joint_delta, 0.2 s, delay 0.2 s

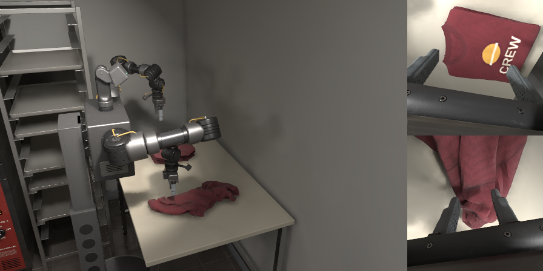R joints 98 5 -118 135 -64 -12 41, 320 -100 106, 0 -1 -100, -10 -100 1, 50. L joints 146 64 -136 126 -83 21 144, 382 445 301, 0 0 -100, -1 100 0, 110. Torso joints 791. Base. Camera -16 -1478 1079, 31 85 -43, 94 -34 1

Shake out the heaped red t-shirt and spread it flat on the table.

R487471501483502492503500 L501500500499499501499500 B500500500
